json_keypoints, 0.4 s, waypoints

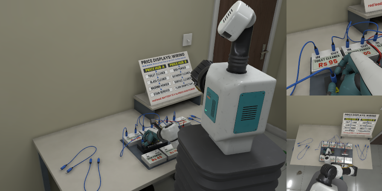R 217 -413 37, 65 -13 -75, -21 -98 -1, 11, tips 18 29 107, 18 65 108, 7 44 67, -10 42 59, -21 40 54. Base. Camera 528 787 899, -23 -88 -42, -97 24 2
{"arm": {"points": [138.5, -397.3, 126.6, 219.9, -397.9, 37.0, 213.4, -428.2, 36.6], "thumb": [18.4, 28.5, 106.9], "index": [17.5, 64.6, 107.8], "middle": [6.6, 44.4, 67.4], "ring": [-9.8, 41.9, 58.7], "little": [-21.5, 39.7, 53.6]}, "base": [0.0, 0.0, 0.000]}

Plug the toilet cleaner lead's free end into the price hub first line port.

{"arm": {"points": [117.0, -393.2, 153.8, 198.3, -394.4, 64.3, 192.1, -423.5, 64.0], "thumb": [17.8, 29.3, 106.4], "index": [17.8, 64.1, 107.8], "middle": [6.6, 43.6, 73.9], "ring": [-9.7, 40.8, 65.0], "little": [-21.6, 38.6, 59.6]}, "base": [-0.2, 0.1, 0.000]}
